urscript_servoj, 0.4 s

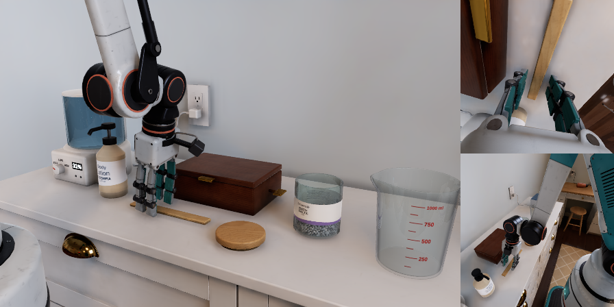R joints 1 32 165 13 84 -94, 479 63 29, 10 20 -97, -99 -2 -11, 48. Torso joints 82. Camera -145 -475 353, 84 48 -27, 49 -87 0
servoj([0.0234, 0.5548, 2.8755, 0.2293, 1.4705, -1.6404])
rq_move(153)
set_torso([0.082])

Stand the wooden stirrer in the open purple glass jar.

servoj([0.0870, 0.5488, 2.8505, 0.2838, 1.5090, -1.6969])
rq_move(154)
